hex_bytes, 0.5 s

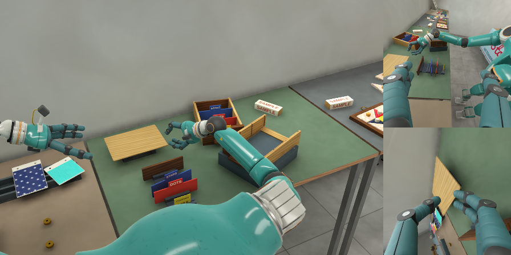R -109 862 1169, -72 51 46, 44 86 -27, 24, tips 0 -21 145, 12 20 146, -12 20 146. L -317 608 809, 84 45 30, 39 -12 -91, 126, tips 0 75 145, 12 -74 147, -12 -74 147. Base. Camera 970, -2 57 82, 100 3 0

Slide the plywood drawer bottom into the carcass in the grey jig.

81396F9AA800800800D5D8007FF8098007F680F8007F680F800800800800800800000800800800800800800800800800800800800
